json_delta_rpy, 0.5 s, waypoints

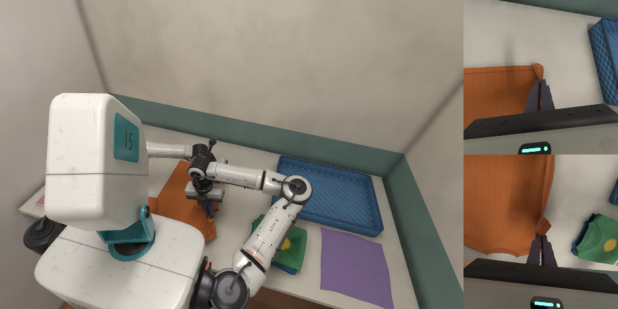R 344 -99 91, 0 -15 -99, 7 -99 15, 5. L 594 -83 43, 41 -29 -86, 0 -95 32, 4. Base. Camera -123 -249 887, 71 13 -69, 25 -97 7

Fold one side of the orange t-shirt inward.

{"right": {"position": {"x": -0.2, "y": 52.7, "z": -2.2}, "rotation": {"roll": -4.3, "pitch": -2.4, "yaw": -10.5}, "grip": 0.05}, "left": {"position": {"x": -0.2, "y": 15.7, "z": 1.4}, "rotation": {"roll": -9.4, "pitch": 0.2, "yaw": 0.1}, "grip": 0.05}}
